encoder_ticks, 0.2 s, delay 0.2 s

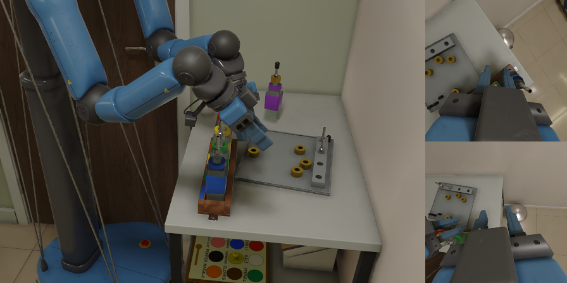R joints 14 16 113 25 -93 -30, 609 -248 290, 60 29 -74, 44 -90 0, 42. L joints -36 21 94 -1 -87 2, 546 -120 208, 39 -26 -88, -56 -83 0, 26. Torso joints 825. Base. Camera 771 -1067 807, -27 80 -54, 94 33 2
2204,2227,3329,2336,986,1705,42,1638,2289,3117,2036,1055,2066,26,825,0,0,2048

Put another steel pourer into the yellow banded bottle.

2206,2227,3326,2338,987,1704,42,1759,2293,3059,2075,1101,1994,26,825,0,0,2048
